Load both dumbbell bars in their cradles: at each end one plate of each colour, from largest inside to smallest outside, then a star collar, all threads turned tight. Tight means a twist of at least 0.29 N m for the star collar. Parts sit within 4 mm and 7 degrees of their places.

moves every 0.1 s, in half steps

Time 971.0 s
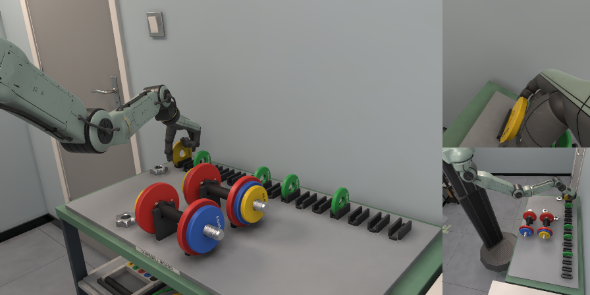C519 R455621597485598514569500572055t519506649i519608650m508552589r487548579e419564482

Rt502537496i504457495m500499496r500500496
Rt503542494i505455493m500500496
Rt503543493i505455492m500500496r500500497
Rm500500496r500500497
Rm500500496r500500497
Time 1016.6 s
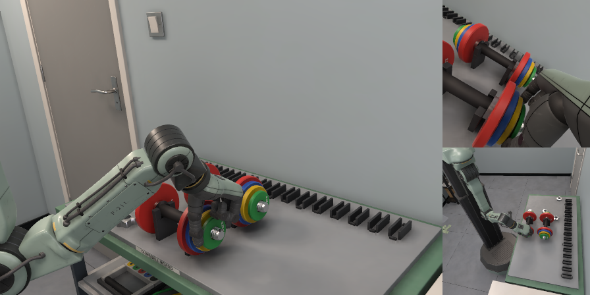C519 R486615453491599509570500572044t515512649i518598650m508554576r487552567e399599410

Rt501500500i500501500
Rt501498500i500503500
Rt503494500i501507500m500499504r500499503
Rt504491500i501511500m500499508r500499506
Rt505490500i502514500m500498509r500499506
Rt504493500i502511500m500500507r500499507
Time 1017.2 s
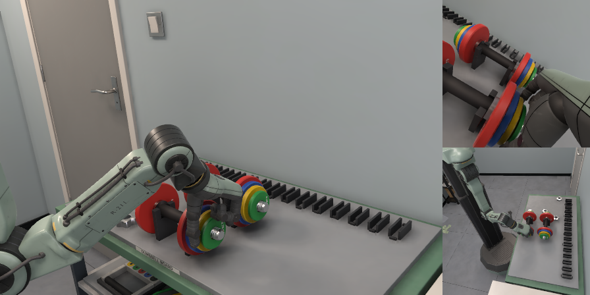C519 R486615454491599509570500572059t519503649i519610650m508552583r487550573e399599410

Rt502498500i501501500m500500505r500499506
Rt499502500i500495500m500501504r500498505
Rt499503500i500494500r500499503
Rt499503500
hold
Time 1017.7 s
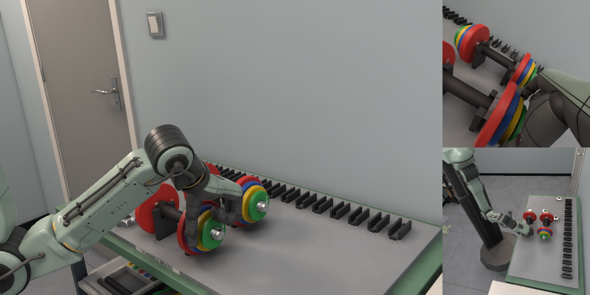C519 R486615454491599509570500572059t520503649i520609650m508553589r487548579e399599410

R501498498
R507486495
R513470488
R518444482
R519422485501498503500
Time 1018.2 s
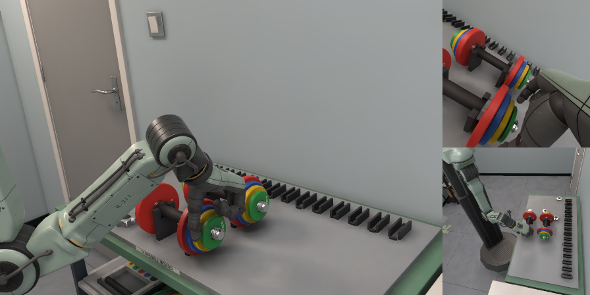C519 R488608451491599509570500572058t520504649i520608650m508553589r487549580e405598410

R507412508503492504500
R495416538502488505500
R481440569504488506500
R474468592504488506500
R471486602504488506500
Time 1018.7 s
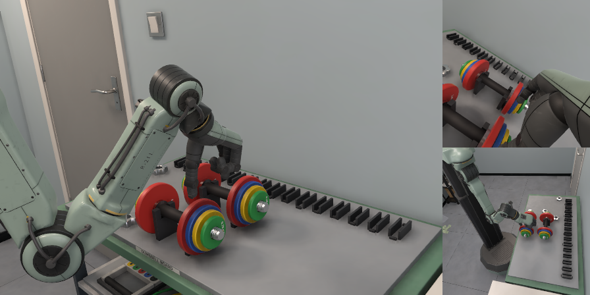C519 R486590464486598511563501578058t519504649i520608650m508553589r487549580e421595416

R470496604504490506500
R470500604506490505500
R470502604506490505500
R470502604504490504500
R472502605504492504500
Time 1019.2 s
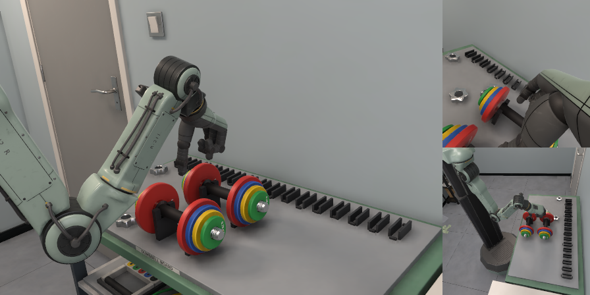C519 R477589493480597511554502584058t519504649i520608650m508553589r487549580e423593426

R470502604506492505500
R471500602507490504500
R470500604507490504500
R470502604504492504500
R472502605504492504500
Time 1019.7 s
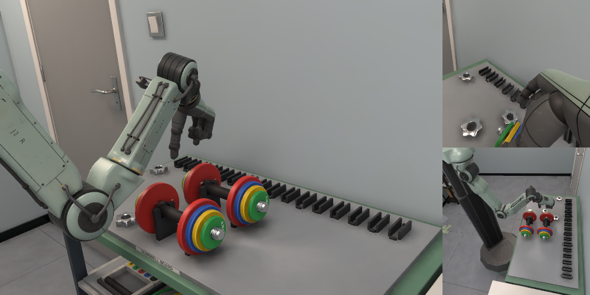C519 R468589521474596512547501588058t519504649i520608650m508553589r487549580e426590439

R472502605506490505500
R470504604506490505500
R471508602505492503500
R472518600505492503500
R472530600506490505500
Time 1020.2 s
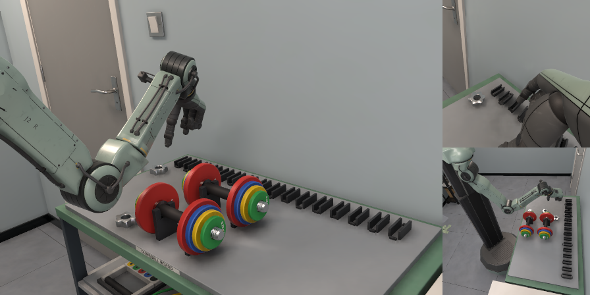C519 R460591549468594513538500593058t519504649i520608650m508553589r487549580e427583453

R475542595506490505500
R476552591507492504500
R477560585507492504500
R476566580505492503500
R469570567505494503500
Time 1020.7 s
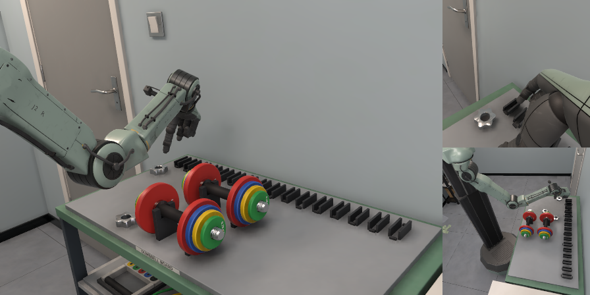C519 R453605574462592512529499596058t519504649i520608650m508553589r487549580e428576465

R463572551504496502500
R466560532
R475540514
R485520504
hold
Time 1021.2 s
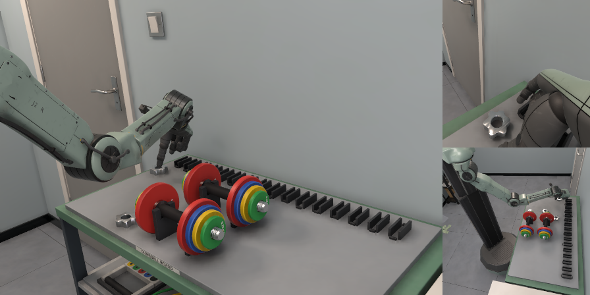C519 R445618582461591513527498596058t519504649i520608650m508553589r487549580e425575468

hold
hold
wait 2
Rt500504500i500496500
Rt500506500i500494500
Ri500494500
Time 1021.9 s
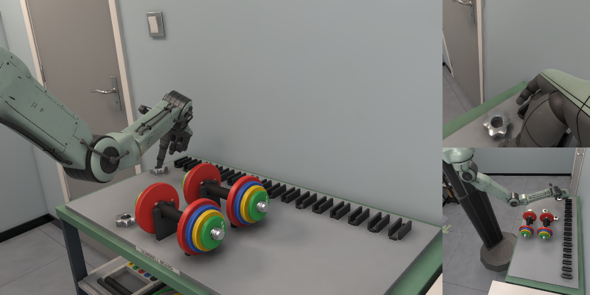C519 R445618582461591513527498596051t520508649i520604650m508553589r487549580e425575468

Rt500505500i500494500
hold
Rt501516499i501484499m500500498r500500498
Rt500502500i500499500m499500500r500499500
Rm500500501r500500501
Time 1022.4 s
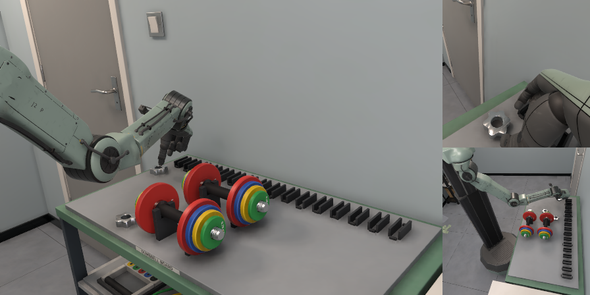C519 R445618582461591513527498596037t520518648i520594650m508553589r487548579e425575468

R495508502r500500501
R484520505500502500500
R476530508
R473534509500502500500
R474532507
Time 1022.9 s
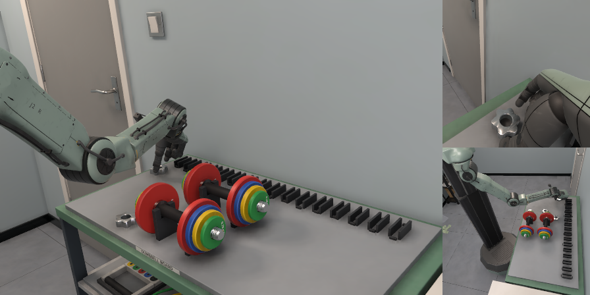C519 R439625584461591513528498596043t520513649i520599650m508553590r487548580e422576468

R479528507
R486518506503502499500
hold
R498500499500500500500
hold
hold
